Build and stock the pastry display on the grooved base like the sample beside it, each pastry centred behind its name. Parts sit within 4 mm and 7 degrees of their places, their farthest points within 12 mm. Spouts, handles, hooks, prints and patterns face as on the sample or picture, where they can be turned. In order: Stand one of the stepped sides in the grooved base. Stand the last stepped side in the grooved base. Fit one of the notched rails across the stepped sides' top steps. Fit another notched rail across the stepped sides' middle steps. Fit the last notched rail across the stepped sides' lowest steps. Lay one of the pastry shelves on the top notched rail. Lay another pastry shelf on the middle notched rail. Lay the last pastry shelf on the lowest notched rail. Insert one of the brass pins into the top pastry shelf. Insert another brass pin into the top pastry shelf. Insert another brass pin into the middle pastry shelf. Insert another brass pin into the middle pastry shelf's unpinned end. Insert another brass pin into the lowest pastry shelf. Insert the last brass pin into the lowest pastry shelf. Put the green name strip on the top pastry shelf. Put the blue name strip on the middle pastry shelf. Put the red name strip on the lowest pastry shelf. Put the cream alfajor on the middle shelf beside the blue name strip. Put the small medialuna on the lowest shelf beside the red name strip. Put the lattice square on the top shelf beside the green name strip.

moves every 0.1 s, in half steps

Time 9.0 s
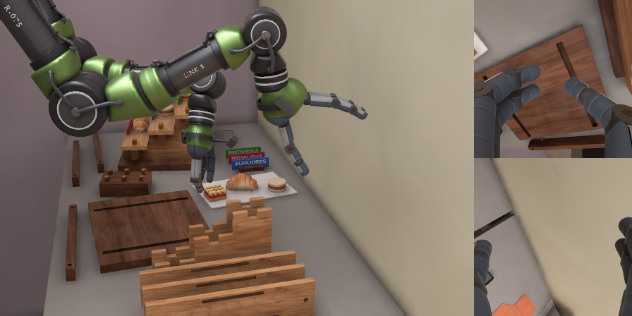C522 R543595513576565500565424500126t500425646i512574647m488574647e431577513 L481644575501598518479518404026t500522645i512479647m488479647e402579608

L530488421481456497500
L530488421481458497500
L531490424481458497500
L532494431484460497500
L531498442487464496500
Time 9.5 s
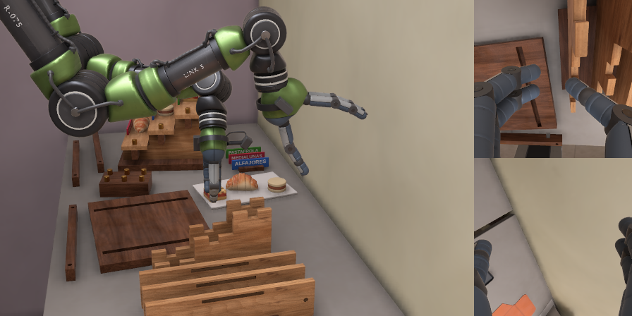C522 R543595513576565500565424500126t500425646i512574647m488574647e431577512 L488642558498600506510506401026t500522645i512479647m488479647e407576604

L527502458489472495500
L520504472491480496500
hold
hold
hold
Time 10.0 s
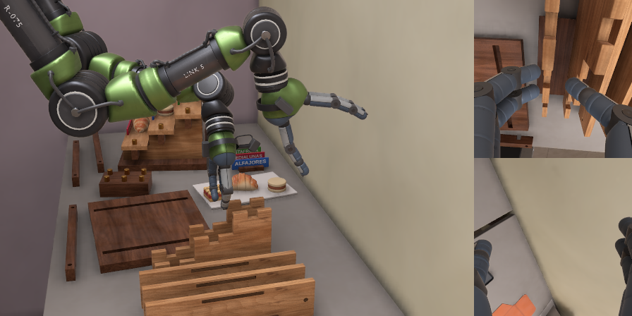C522 R543595513576565500565424500126t500425646i512574647m488574647e431577513 L493643552500600500524500403026t500522645i512479647m488479647e409575602

L497498501
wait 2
L496510505
L492522507
L490540511
L488550510
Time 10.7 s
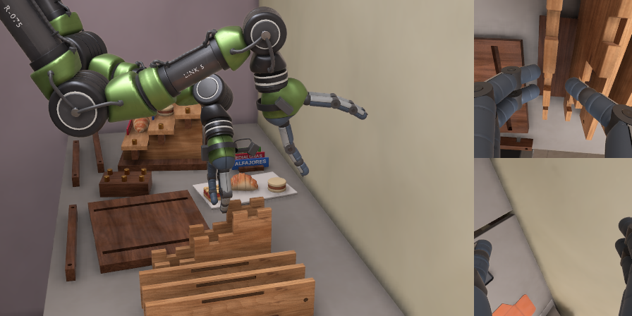C522 R543595513576565500565424500126t500425646i512574647m488574647e431577512 L492646552500600500524500403026t500522645i512479647m488479647e409575602

L492552507
L493548505
L496544503
L496542503
L497538501
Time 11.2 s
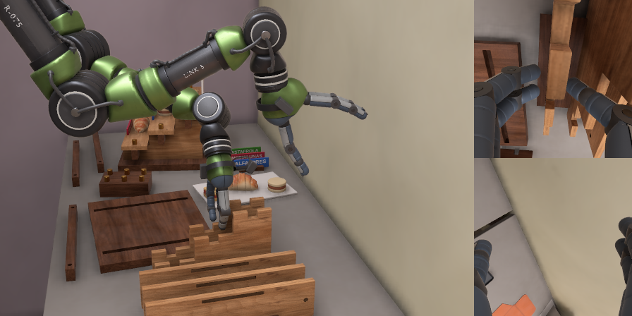C522 R543595513576565500565424500126t500425646i512574647m488574647e431577512 L491657553500600500524500403026t500522645i512479647m488479647e411574601

L497530501
L497518501
L496508503
hold
hold
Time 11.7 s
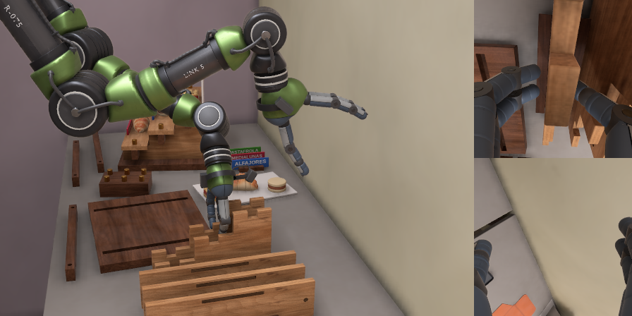C522 R543595513576565500565424500126t500425646i512574647m488574647e431577513 L491661553500600500524500403026t500522645i512479647m488479647e413572601

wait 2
L497502501t500495500i500505500m500505500
L497504501502498501500
Lt500495500i500505500m500505500
Lt500495500i500505500m500505500
Lt500495500i500505500m500505500
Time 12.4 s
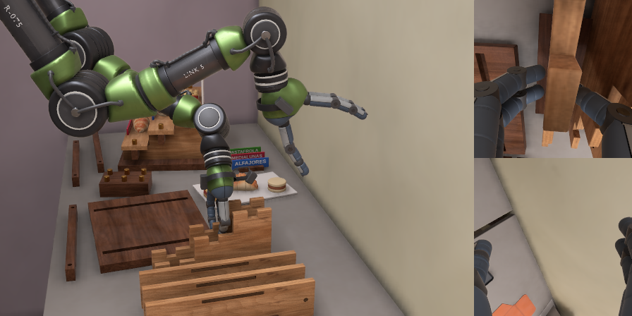C522 R543595513576565500565424500126t500425646i512574647m488574647e431577512 L491662553499600501525501403014t500516645i512484647m488484647e413572600

Lt500495500i500505500m500505500
Lt500497500i500505500m500505500
Lt500496498i500503499m500503499
Lt500487494i500509496m500509496
Lt500480489i500515492m500515492
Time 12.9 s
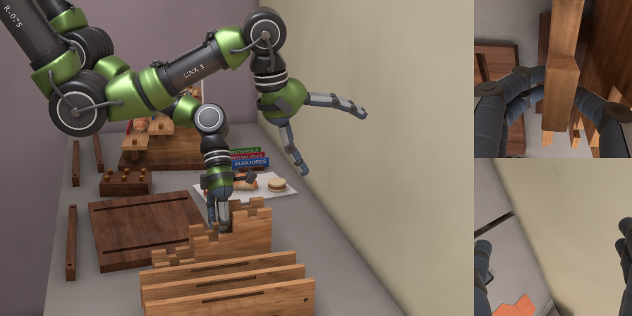C522 R543595513576565500565424500126t500425646i512574647m488574647e431577513 L491662553499600501525501403007t500512645i512488647m488488647e413572600

L499484502t500479489i500517492m500517492
L497470501t500479489
L496452505
L488444507499500497500
L465442521497498496500
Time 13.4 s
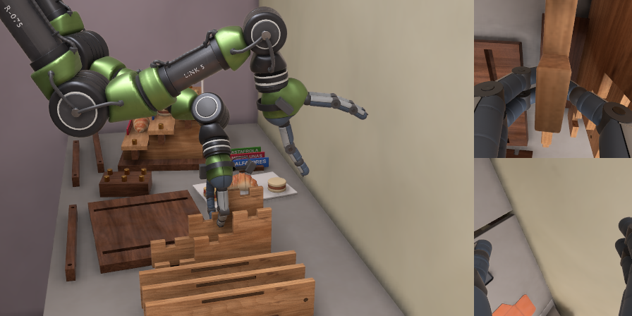C522 R543595513576565500565424500126t500425646i512574647m488574647e431577513 L491655554500600500525500403006t500511644i512488646m488488646e410574602

L440446537495496496500
L412460553496494498500
L396472563499494502500
L390480566504496502500
L392486567506496501500
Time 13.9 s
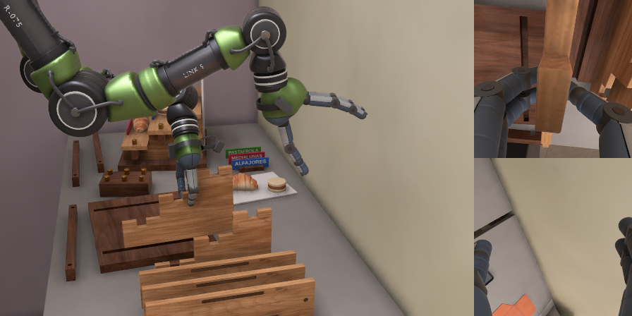C522 R543595513576565500565424500126t500425646i512574647m488574647e431577512 L472648565501600500529499404006t500511644i512488646m488488646e387585612

L407506559510498503500
L427530549511498505500
L454542531508500506500
L476540517
L492526507
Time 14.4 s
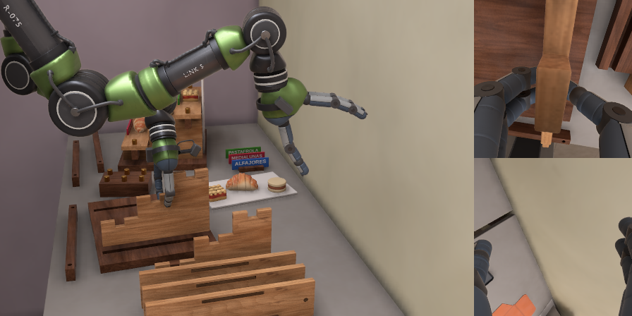C522 R543595513576565500565424500126t500425646i512574647m488574647e432577513 L460654574499600505529505405006t500511644i512488646m488488646e374587617

L496512503
hold
hold
L496502500
L496508500
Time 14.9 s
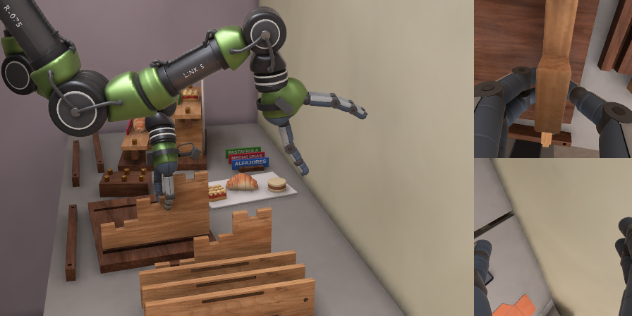C522 R543595513576565500565424500126t500425646i512574647m488574647e431577513 L460656574498600505529505404006t500511644i512488646m488488646e374587617

L496512500500498500500
L498510499
L498510499t500480490i500517492m500517492
L500510500
L497514501
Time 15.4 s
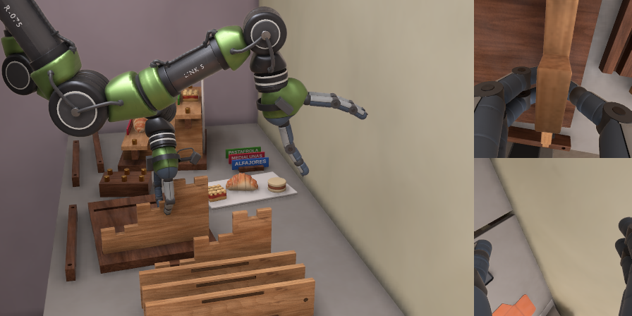C522 R543595513576565500565424500126t500425646i512574647m488574647e432577513 L460659573498600505530505405006t500511644i512488646m488488646e375587617

L497516501
L497520501
L495522502
L493524501
L493522501
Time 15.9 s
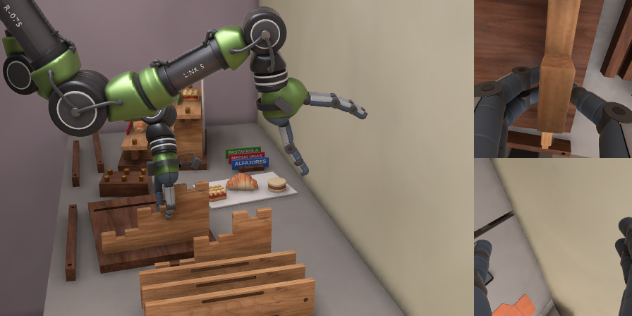C522 R543595513576565500565424500126t500425646i512574647m488574647e431577513 L460662573498600505530505405006t500511644i512488646m488488646e376587616

L495520502
L496514503
L496506503t500482491
L496498503t500480490i500517493m500517493
L496498503
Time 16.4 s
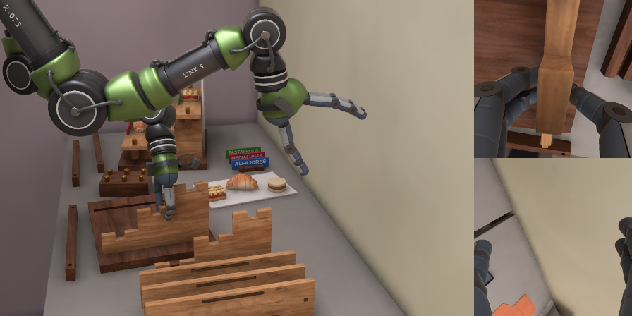C522 R543595513576565500565424500126t500425646i512574647m488574647e432577513 L460662573498600505530505405006t500511644i512488646m488488646e376587616

L496498503
hold
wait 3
L497500501t500490496i500509497m500509497
Lt500501500i500501500m500501500
Lt500501500i500499500m500499500
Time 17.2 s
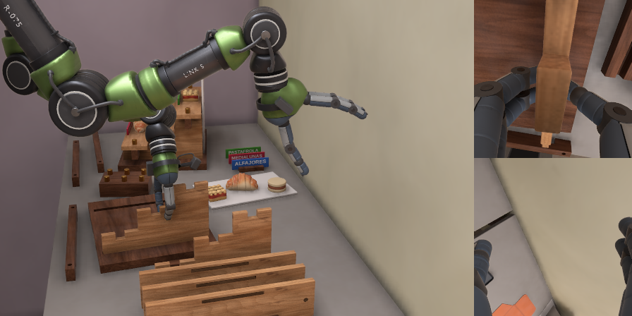C522 R543595513576565500565424500126t500425646i512574647m488574647e432577512 L460662574498600505530505405009t500513645i512487647m488487647e375587616

Lt500502500i500497500m500497500
Lt500503500i500496500m500496500
Lt500506500i500494500m500494500
Lt500506500
Lt500505501m500497500
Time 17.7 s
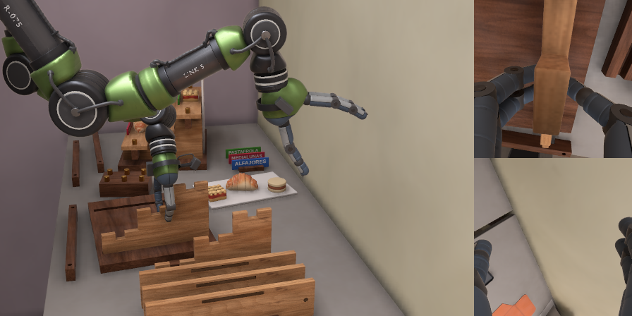C522 R543595513576565500565424500126t500425646i512574647m488574647e432577512 L459662574498600505530505405021t500519645i512481647m488481647e375587616

hold
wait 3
L498484499t500501500i500499500m500499500
L498464499
L495440496499500497500t500501500
L492422489498502495500
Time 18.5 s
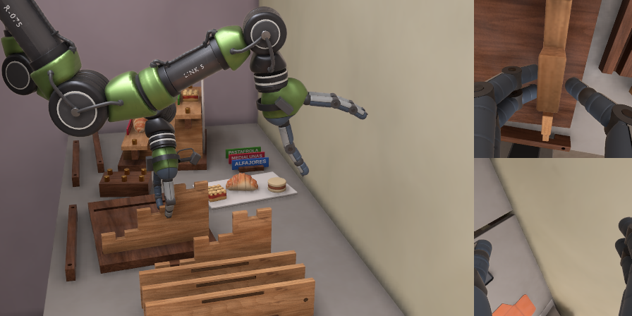C522 R543595513576565500565424500126t500425646i512574647m488574647e432577513 L460657573499600505530505405025t500522646i512479647m488479647e374587617

L490408475496502489500
L493404459494502484500
L523422440496504480500
L555448424498504481500
L581480412499506484500
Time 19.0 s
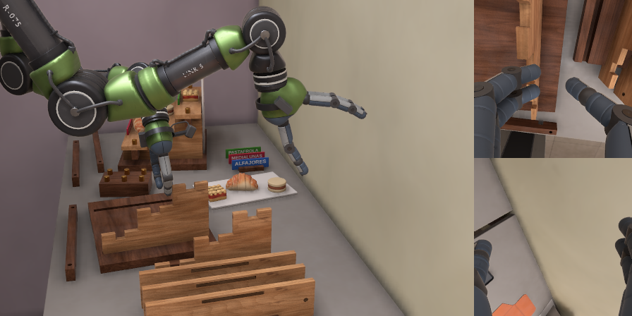C522 R543595513576565500565424500126t500425646i512574647m488574647e432577513 L462640564510599502528500404026t500522646i512479647m488479647e374587616

L590502406502504487500
L590516402503504488500
L586522402505504489500
L578536413503504490500
L567550430502504492500
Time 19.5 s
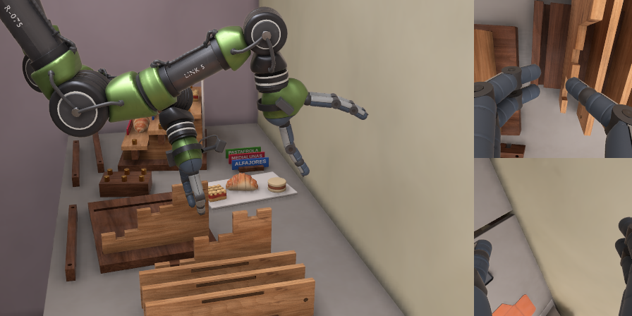C522 R543595513576565500565424500126t500425646i512574647m488574647e432577513 L482643543518598505525500403026t500522646i512479647m488479647e393582603

L547564458
L530570484
L517568502
L510558507
L508546506
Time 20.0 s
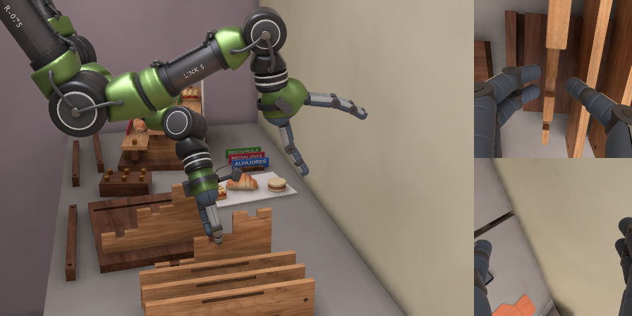C522 R543595513576565500565424500126t500425646i512574647m488574647e431577513 L489656538520598505524500403026t500522646i512479647m488479647e404576596

L505538504
L503524504
hold
hold
hold
hold
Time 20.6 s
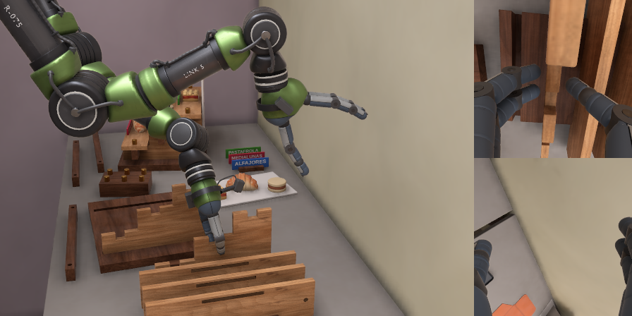C522 R543595513576565500565424500126t500425646i512574647m488574647e431577513 L491663539520598505524500403026t500522646i512479647m488479647e407574594

hold
L497500501501498498500t500496500i500504500m500504500
L496502503t500495500i500505500m500505500
Lt500495500i500505500m500505500
Lt500495500i500505500m500505500
Lt500495500i500505500m500505500
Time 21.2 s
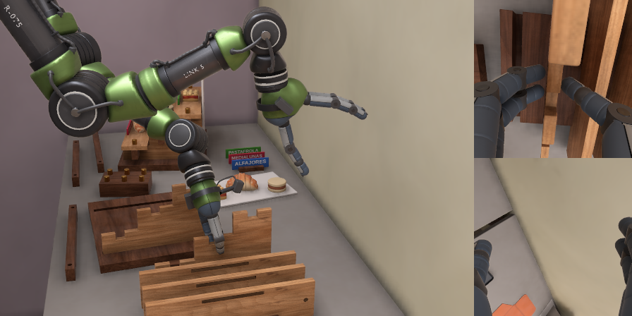C522 R543595513576565500565424500126t500425646i512574647m488574647e431577513 L490663539521598505525500403015t500516646i512484647m488485647e407574594

Lt500495500i500505500m500505500
Lt500495500i500505500m500505500
Lt500496498i500503498m500503498
Lt500488494i500509496m500509496
L497496501t500480490i500515493m500515493
L499482502t500479488i500517492m500517492
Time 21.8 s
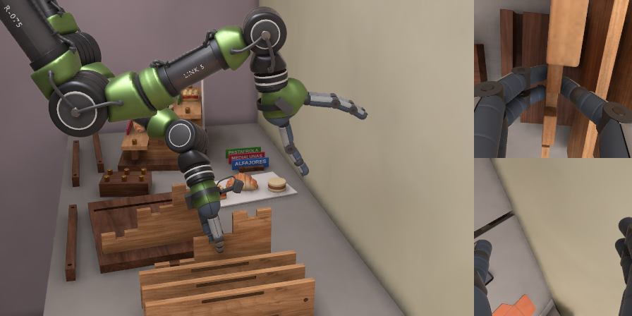C522 R543595513576565500565424500126t500425646i512574647m488574647e431577513 L490663539520598505525500403007t500512645i512488646m488488646e407574594

L499468502t500480489
L498450504i500518492m500517492
L493440510
L486426529
L476418553499500502500
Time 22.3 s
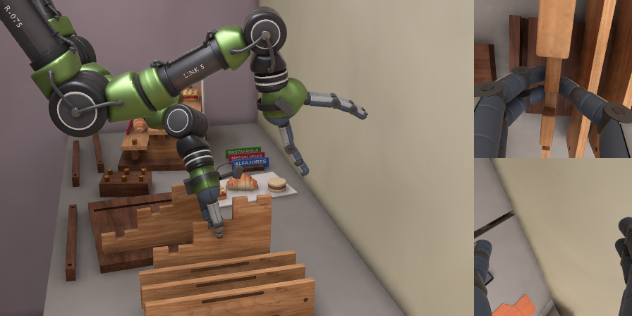C522 R543595513576565500565424500126t500425646i512574647m488574647e431577513 L490654540520598505525500403006t500511644i512488646m488488646e402577598

L467408573
L460404583497500501500
L455398583
L454396580496498498500
L456392576496498498500
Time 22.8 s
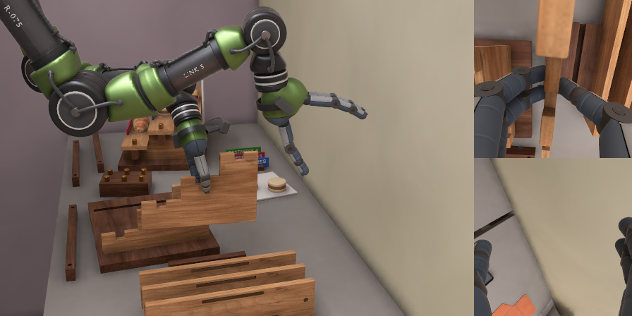C522 R543595513576565500565424500126t500425646i512574647m488574647e431577513 L482634556520598503525498403006t500511644i512488646m488488646e388584609

L458394577496498498500
L457400584497498496500
L455412592
L447440603499498497500
L441472611
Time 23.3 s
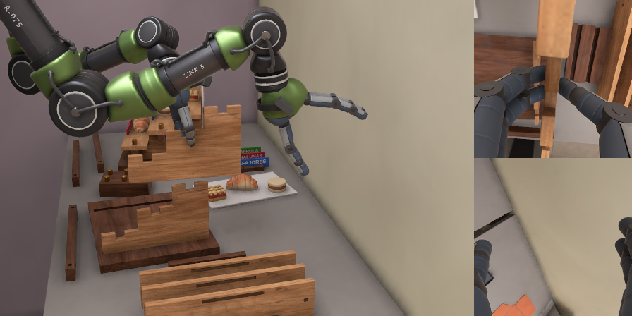C522 R543595513576565500565424500126t500425646i512574647m488574647e431577512 L473614574522597501526495404006t500511644i512488646m488488646e378587616

L436508613503498499500
L434534608504498500500
L431554600505498503500t500481491
L430564593505498503500
L432574589505498503500
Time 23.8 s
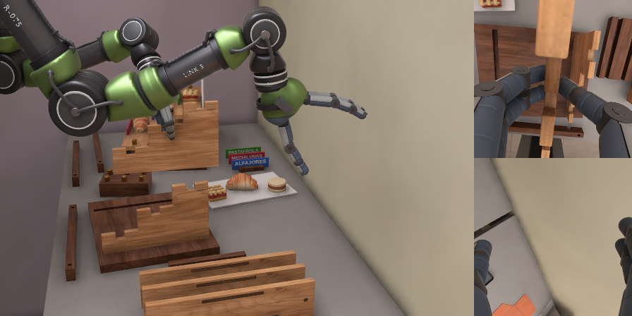C522 R543595513576565500565424500126t500425646i512574647m488574647e431577512 L460621597522598503527497404006t500511644i512488646m488488646e359588621

L434580586505498503500
L439586584507498504500
L444588582507498504500
L448590584507498504500
L451590583505498503500
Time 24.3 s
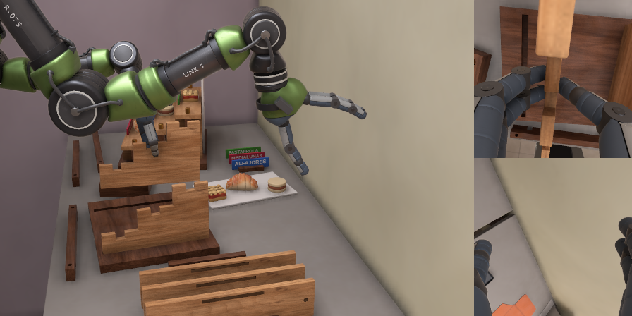C522 R543595513576565500565424500126t500425646i512574647m488574647e432577513 L447640615519598507529501404006t500511644i512488646m488488646e346586618

L450580576506498501500
L451570563506498501500
L463556540
L477544520
L490526506
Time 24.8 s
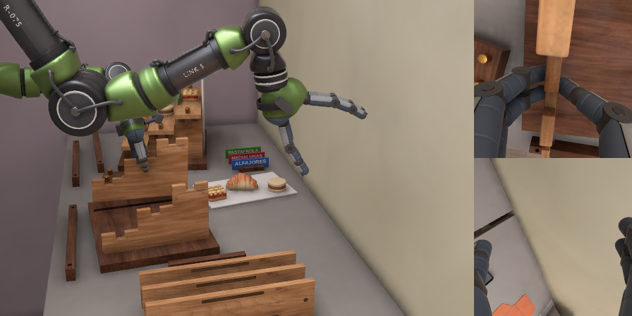C522 R543595513576565500565424500126t500425646i512574647m488574647e432577513 L439655627518598510530504405006t500511644i512488646m488488646e342585614

hold
hold
hold
hold
L496500500504500497500
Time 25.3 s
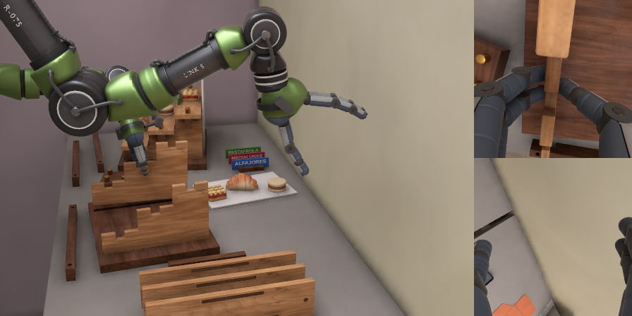C522 R543595513576565500565424500126t500425646i512574647m488574647e432577513 L439657627518598511530505405006t500511644i512488646m488488646e342585614

L496504500504498495500
L496506500505500494500
L496506500
L496506500502500496500
L496508500
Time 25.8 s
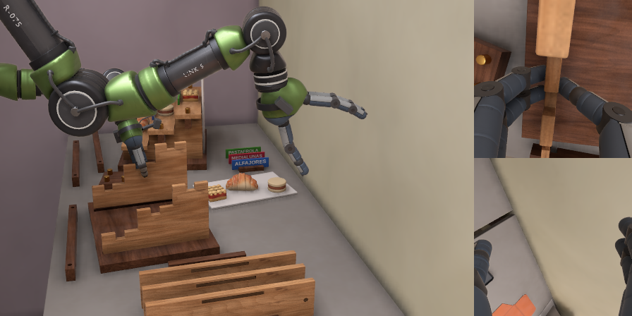C522 R543595513576565500565424500126t500425646i512574647m488574647e432577513 L438658628521597513530507405006t500511644i512488646m488488646e340584613

L497510501t500482491i500519491m500517492
L498510499
L500512500
L498516499
L497520501
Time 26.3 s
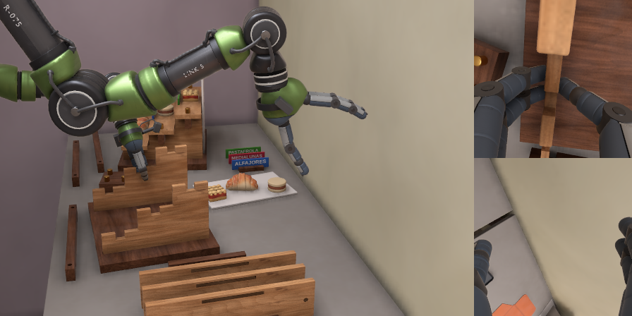C522 R543595513576565500565424500126t500425646i512574647m488574647e432577513 L439661628521597513530507405006t500511644i512488646m488488646e341585614

L496524500
L494524499500500500500
L494522499
L497516501
hold
